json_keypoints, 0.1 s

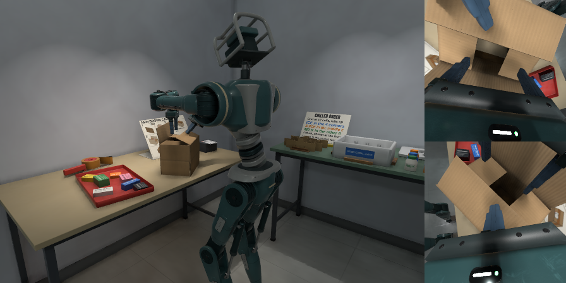R 504 -89 234, 22 67 -71, 97 -5 26, 0. L 544 -13 253, 0 -2 -100, -60 80 -1, 105. Base. Camera -631 980 552, 64 -73 -24, -75 -66 0
{"right": {"points": [477.3, -169.2, 319.2, 494.3, -88.2, 231.7, 513.6, -89.2, 236.8]}, "left": {"points": [544.7, -10.9, 372.6, 507.0, 37.0, 251.8, 581.7, -62.8, 253.3]}, "base": [0.0, 0.0, 0.000]}

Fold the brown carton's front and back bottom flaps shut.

{"right": {"points": [478.7, -167.0, 302.4, 494.5, -86.8, 213.9, 513.9, -87.7, 218.8]}, "left": {"points": [549.8, 18.4, 400.7, 505.7, 44.1, 278.9, 583.4, -33.6, 284.1]}, "base": [0.0, -0.1, 0.000]}
